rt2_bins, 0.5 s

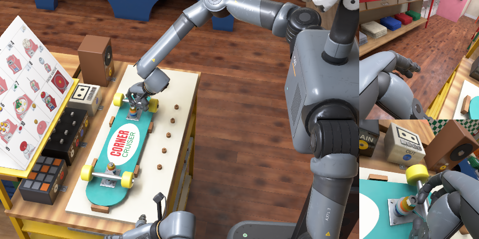R 629 -294 94, 0 -1 -100, 70 -72 0, 12, tips 17 27 108, 26 68 110, 6 44 75, -13 40 66. L 591 289 165, 38 -61 -69, -76 -63 14, 96, tips 17 13 122, 29 -106 123, 6 -107 125, -18 -107 121. Camera 410 937 1313, 3 -69 -72, -100 -6 1

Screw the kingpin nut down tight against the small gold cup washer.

0 163 130 128 128 128 128 224 128 128 128 128 128 128 128 128 128 128 128 128 128 128 128 128 128 128 0 128 128 128 128 128 128 128 128 128 128 128 128
